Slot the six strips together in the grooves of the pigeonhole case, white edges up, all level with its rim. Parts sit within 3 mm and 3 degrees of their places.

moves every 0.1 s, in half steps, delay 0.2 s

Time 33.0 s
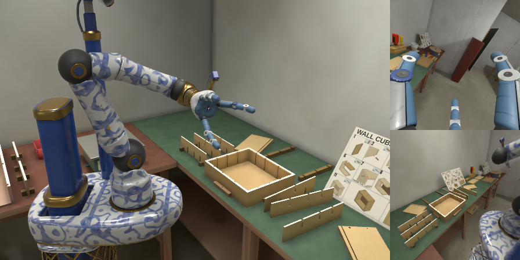C523 R518589477555507417417509446142t500418647i571541647m429541647e414557497

hold
R500502500502500499500
R500510500508502499500
R502526499517506495500e507494517
R503542503529510492500e513490529
R503560507542516486500e518488536
R502578510553522482500e525486539
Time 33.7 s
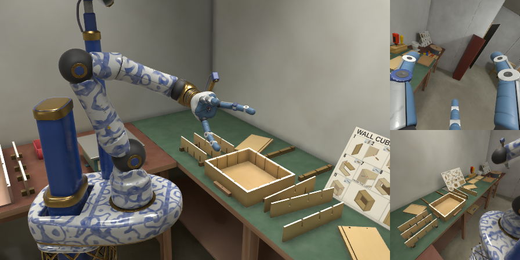C523 R518591477554511416416514448142t500418647i571541647m429541647e415556498

R501596517564532477500e534486544
R499612529575542472500e544484547
R500620541584554466500e554486544
R504630555592570461500e563488540
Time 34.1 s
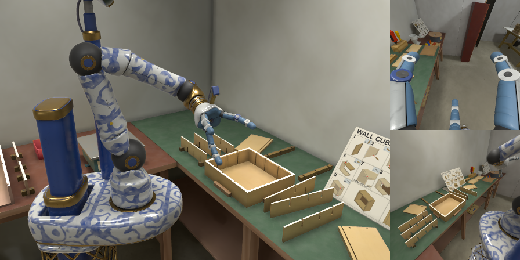C523 R518608479543536417413541473142t500418647i571541647m429541647e421553507

R508632570595584457500e572492532
R516624584597600456500e579494521
R530612596597616458500e584498508
R548596601596628461500
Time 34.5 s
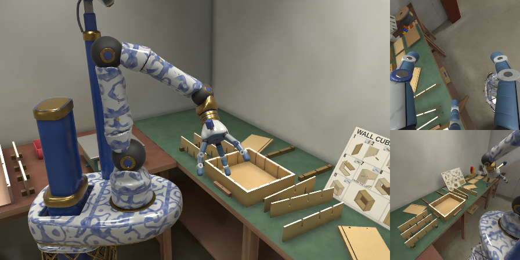C523 R518637491522575437434559546142t500418647i571541647m429541647e434551515

R567576600596640465500
R584548586591646474500e576510465
R601526568590650481500e570514450
R612506543588648486500e557516441
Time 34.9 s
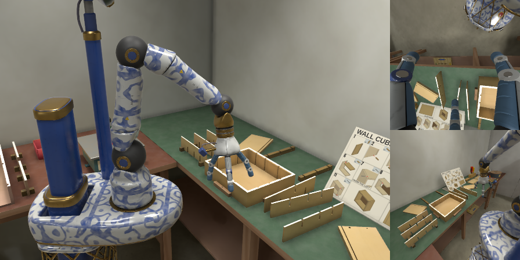C523 R527658513512598486522512597142t500418647i571541647m429541647e453551515

R614490517584642492500e548518438
R609480490582634498500e538520436
R600476470577622502500e526522434
R588476456569606503500e517522438
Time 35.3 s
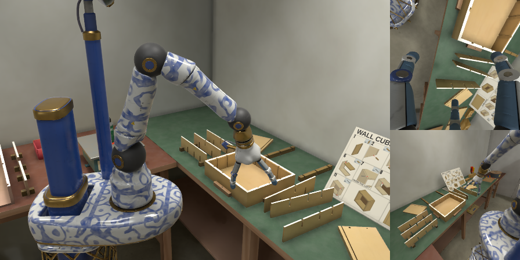C523 R550661525530592526592465516142t500418647i571541647m429541647e466555504

R572476450561590505500e511520445
R555480450549572503500e506516454
R539486459536554502500e502512464
R525490472525536502500
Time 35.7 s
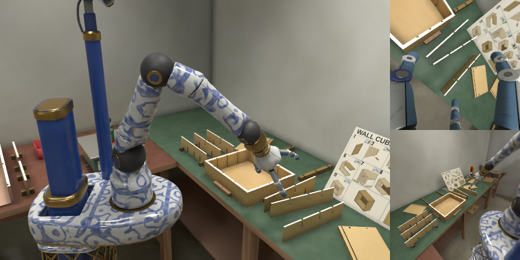C523 R570656517553577536570484430142t500418647i571541647m429541647e471559492

R512494486513516499500
R503498497504504498500
hold
hold
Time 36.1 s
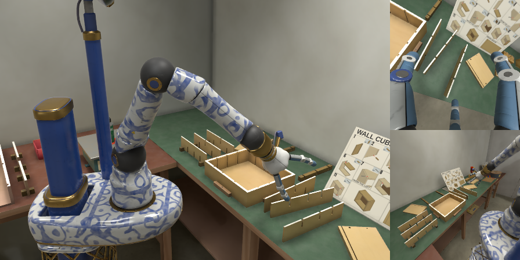C523 R576653511562571534548500412142t500418647i571541647m429541647e471561486

hold
B503501500
B510505500
B520510500
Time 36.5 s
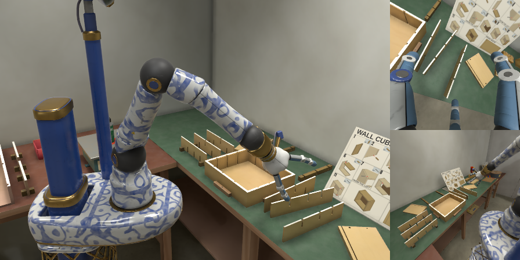C523 R576653511562571534547500412142t500418647i571541647m429541647e471561486

B529513500
B534515500
B533515499
B528513499
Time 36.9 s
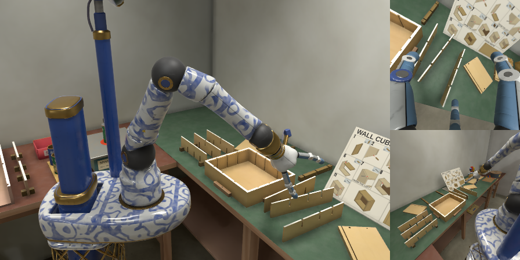C523 R585653515562571534547500412142t500418647i571541647m429541647e479561489

B519509500
hold
hold
hold
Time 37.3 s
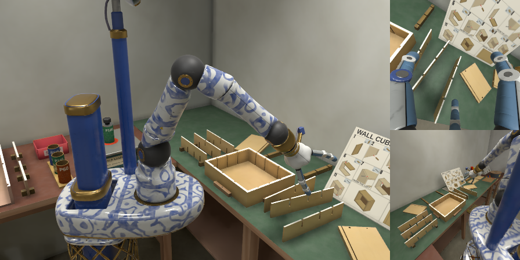C523 R596654519562571534547500412142t500418647i571541647m429541647e491561495

R504514494t500506500i495497500m505497500 B501500500
R512534488t500511500i490494500m510494500
R519554479499500503500t500511500i490494500m510494500
R522568471497500503500t500509500i491495500m509495500
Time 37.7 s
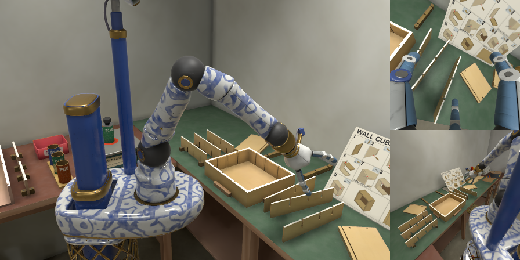C523 R596656518562571534547500412140t500422647i567539647m433539647e492562494

R524580470t500506500i491495500m509495500
R524584470497500503500t500505500i491495500m509495500
R517574478t500505500i491495500m509495500
R510564487t500507500i491495500m509495500
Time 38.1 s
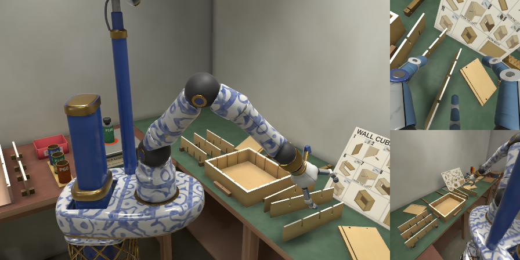C523 R601671513561572533548500412113t500434647i555532647m445532647e501571485

R505546491t500508500i490494500m510494500
R501528497t500508500i490494500m510494500
R499514503t500508500i490494500m510494500
R500506500t500508500i490494500m510494500
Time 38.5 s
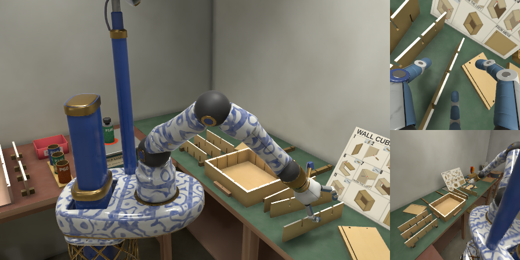C523 R603683510560573533548500412090t500442647i544525647m456525647e508581477

Rt500508500i489494500m511494500
Rt500509500i489494500m511494500
Rt500512500i489493500m511493500
Rt500512500i490494500m510494500
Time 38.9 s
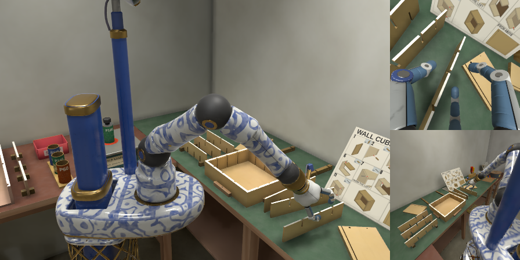C523 R603684510560573532548500412064t500453647i531518647m468518647e508583475

Rt500513499i494497499m506497499
Rt500513499i496498499m504498499
Rt500502499i497498499m503498499
Rt500506498i489494496m511494496
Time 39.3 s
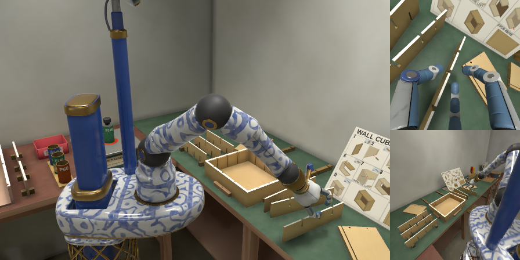C523 R603684510560573532548500412038t500468647i521512647m479512647e508583475

Rt500502500i499500500m501500500
Rt500503501i502501501m498501501
Rt500502501
R495506498t500501500i499499500m501499500
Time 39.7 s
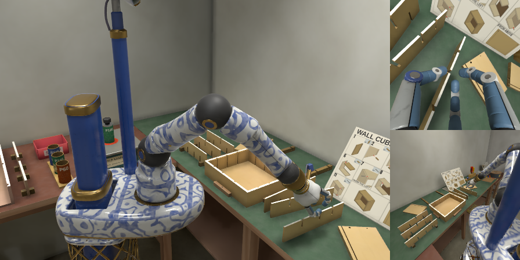C523 R603684510560573532548500412026t500474646i516509645m484509645e508583475

R487520495t500509496i488493494m512493494
R485536496t500501500i499500500m501500500
R489544496t500500502i505503502m495503502
R495544498t500500502i502501503m498501503
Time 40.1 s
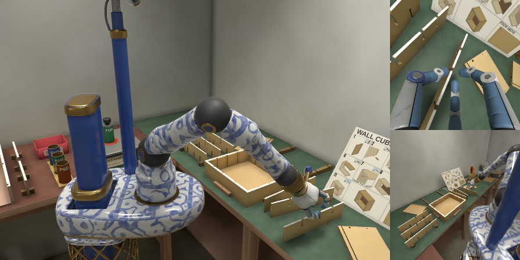C523 R602687510560573532548500412017t500479644i512507644m488507644e508584473

R499538498t500507500
R500526500t500505500i496498500m504498500
Rt500505500i496497500m504497500
Rt500504500i496498500m504498500
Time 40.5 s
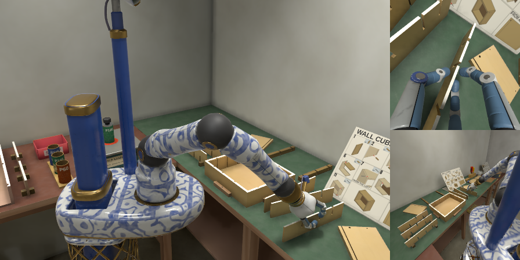C523 R601696509560573533548500412020t500482646i515509647m485509647e509593466

Rt500503499i497498499m503498499
R500500500t500509496i489494494m511494494
Rt500504500i497498500m503498500
Rt500498501i498499501m497501501
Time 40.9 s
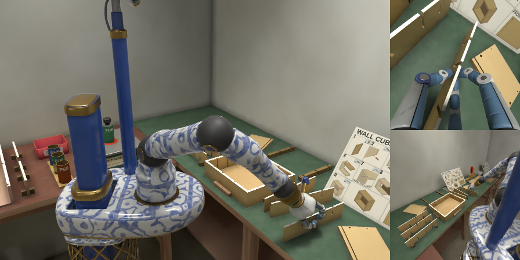C523 R601697509560573532548500412010t500486646i511506646m489506646e509595466

Rt500501499i500499500m499499500
Rt500511493i488492491m512492491
Rt500520488i479486482m523486483
Rt500523487i477485480m524485481
Rt500521487m523486481
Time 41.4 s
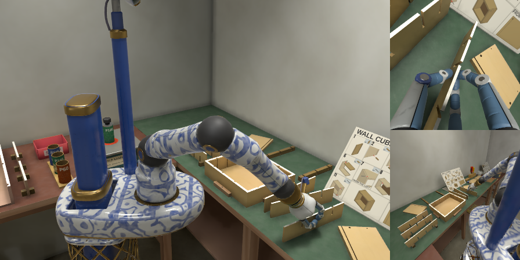C523 R601697509560573532548500412004t500487646i506505645m493505644e509595466

hold
hold
R500482500
R500460500
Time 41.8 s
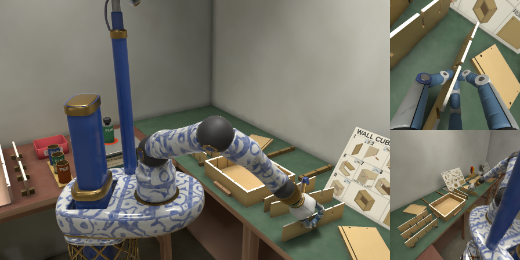C523 R601697509560573532548500412001t500489645i505505644m495505643e509595466

R498434501
R497414503501498502500
R488404514500490500500
R479406528500482500500
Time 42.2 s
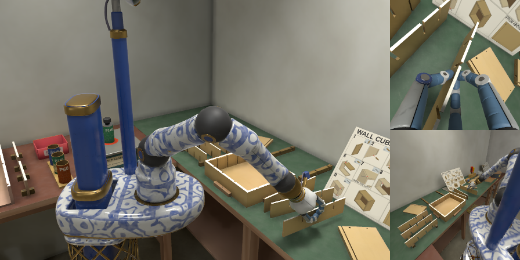C523 R601689509560573532548500412001t500489645i505505644m495505643e507587470

R465436541500472500500
R459468552501466502500
R455488558503462501500
R455496558503460501500
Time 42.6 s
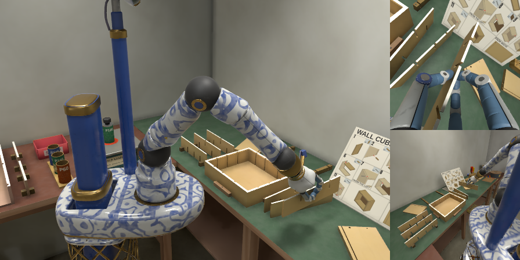C523 R596671515556573539558500418001t500489645i505505644m495505643e501572483

R453500559500460500500
R454502561500460500500
R452500562503460501500
R455500558503462501500
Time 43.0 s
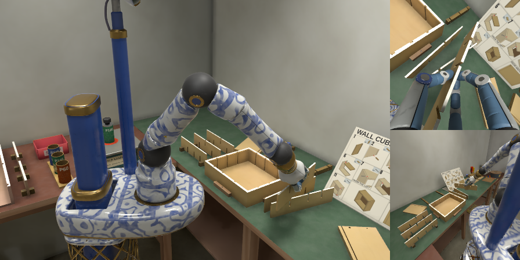C523 R586670527542573553578500438001t500489645i505505644m495505643e499570484

R455500558501462502500
R454500561501462502500
R454498561501460502500
R454498561501460502500
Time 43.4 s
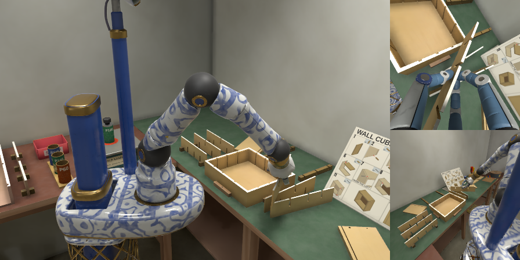C523 R576670540525573563592501462001t500489645i505505644m495505643e501571485

R456500560501462502500
R454500561501462502500
R454498561501462502500
R456498560500462500500
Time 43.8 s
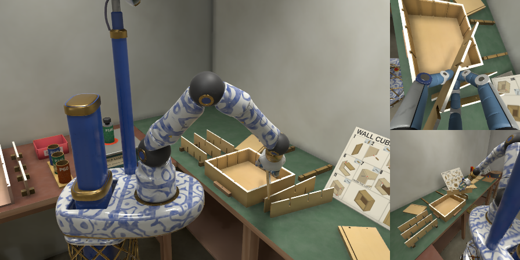C523 R566670553506573568599502489001t500489645i505505644m495505643e505571488

R457500562500462500500
R455500563501462502500
R454498561501462502500
R454498561501462502500
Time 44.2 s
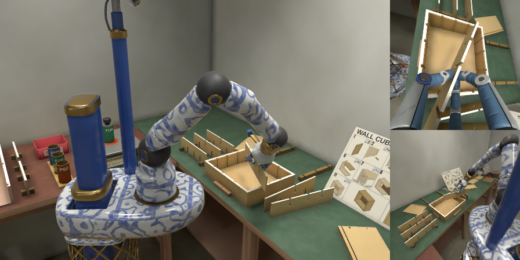C523 R556670567487573567598502517001t500489645i505505644m495505643e510572493

R456500560500462500500
R459504557500466500500
R470514541501474502500
R481524526501484502500
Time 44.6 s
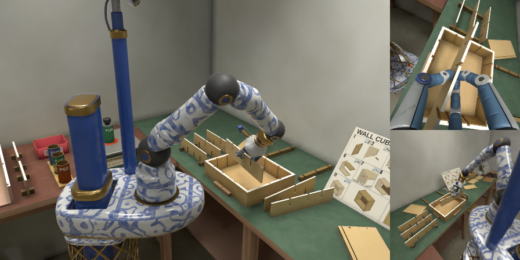C523 R546670579468573561590503544001t500489645i505505644m495505643e516575500

R490528513500492500500
R497524503
R500514500
R502506499
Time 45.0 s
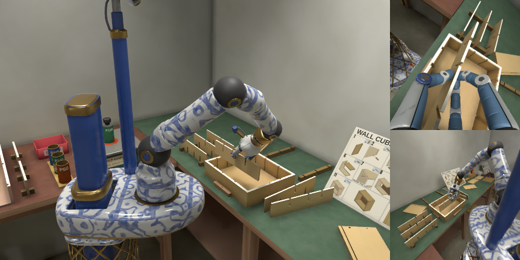C523 R540674586459572555583504556001t500489645i505505644m495505643e522579505

hold
hold
hold
R499498494499504498500
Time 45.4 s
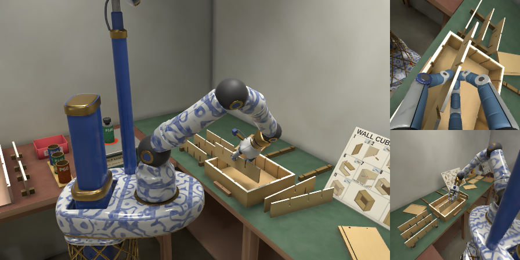C523 R541677586459573555583504556001t500489645i505505644m495505643e523580505

R500496489501506497500
R500496489501506497500
R501498493
R500498496499502498500
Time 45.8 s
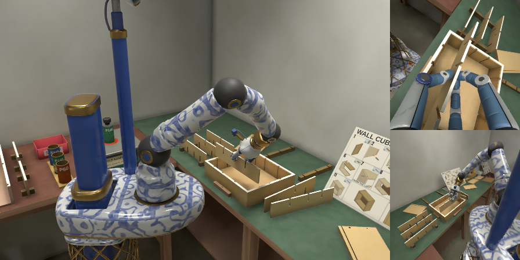C523 R541676584462573557584502554001t500489645i505505644m495505643e522579504

hold
R499498498
hold
hold
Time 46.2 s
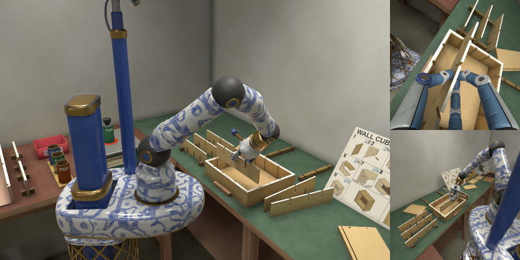C523 R541676584463573557585502553001t500489645i505505644m495505643e520578503

hold
R499506498
R499514498
R500518500
R500516500
R500514500
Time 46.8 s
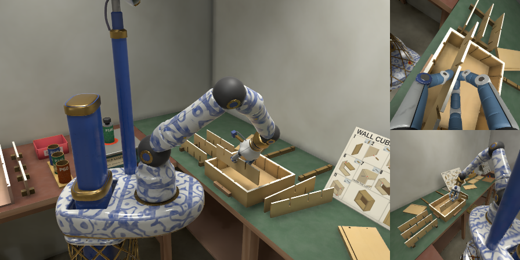C523 R541678583463574557585502553001t500489645i505505644m495505643e521578503

R499514498
R500512500
R500508500
hold
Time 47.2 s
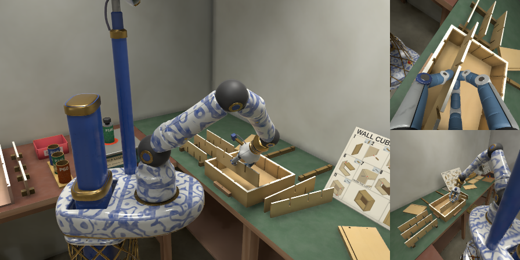C523 R541681583463573557585502553001t500489645i505505644m495505643e523581503

R499502498
hold
hold
R502502499t500516491i483489487m517489487
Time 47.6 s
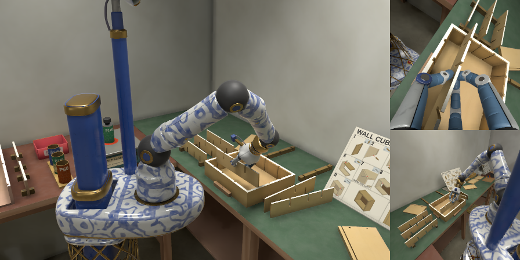C523 R541682584463574557585502553001t500489645i505505644m495505643e524581503

R502502499499500498500t500505497i494496496m506496496
R499496498494500496500t500499500i501500500m499500500
R498490496489500494500i499500500m500500499
R498482494482500488500i500500499m500500499
R496476495474500485500t500500499i501500499m500500499
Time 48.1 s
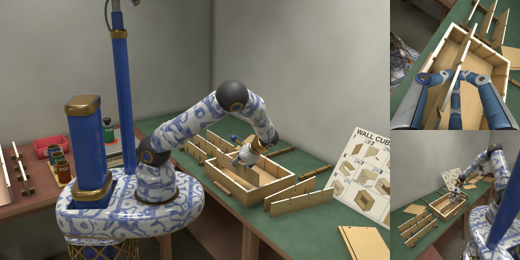C523 R541682583464575556585501552004t500487645i506505644m494505644e523580504

R493472494470500485500t500496500i504502500m496502500
R495470493467500484500t500487501i512506502m487506502
R494470492466500482500t500482501i519509502m478510502
R495472493466500482500t500481501i520510502m474512501
